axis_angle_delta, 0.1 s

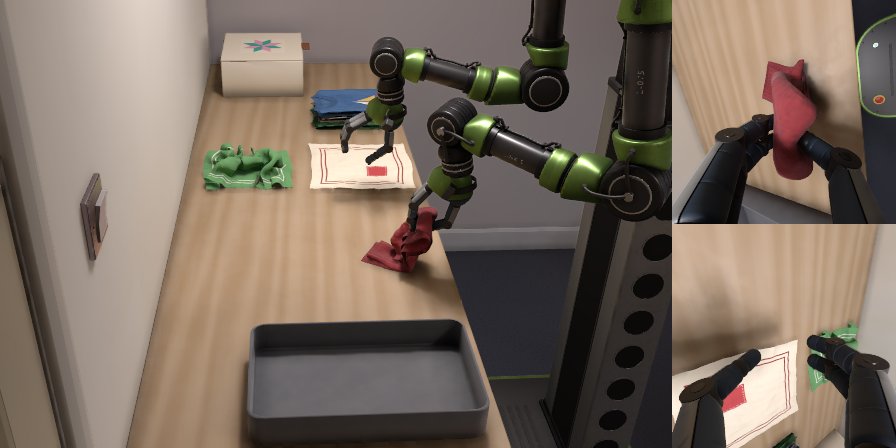R 435 -278 128, 52 -1 -85, 85 2 52, 50, tips 0 -34 146, 12 33 146, -12 33 146. L 340 32 113, 45 -18 -87, -82 30 -49, 1, tips 0 12 146, 12 -7 147, -12 -6 148. Base. Camera 612 1371 914, -7 -86 -51, -100 7 1

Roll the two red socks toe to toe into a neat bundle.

right position: 0.0 0.0 0.0; gripper: 5.0; thumb: 0.0 0.0 0.0; index: 0.0 0.0 0.0; middle: 0.0 0.0 0.0
left position: 1.1 -0.7 -0.2; rotation: 0.16 0.00 -0.99 11.6; gripper: 0.0; thumb: 0.0 -2.9 -1.6; index: 0.0 2.2 -1.1; middle: 0.0 2.3 -1.3
base: 0.0 0.0 0.0
